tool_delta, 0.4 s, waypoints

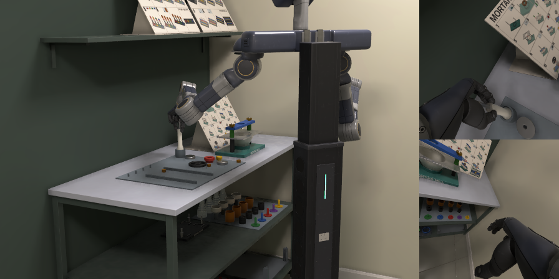R 613 493 2749, 0 100 0, -37 0 93, 84, tips 15 -3 124, 23 96 125, 7 96 125, -10 40 66, -22 39 60. L -148 500 2702, 0 100 0, 51 0 -86, 14, tips 15 -31 124, 23 -57 125, 6 -61 125, -10 -40 58, -21 -40 53. Base. Camera 644, 0 20 98, 100 1 0

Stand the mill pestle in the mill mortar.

R500500500500500500501t500499500i500501500m500500500r500500500l500500500 L547506449500500507486t502478492i499511497m500512495r499499499l500499498 B500500500
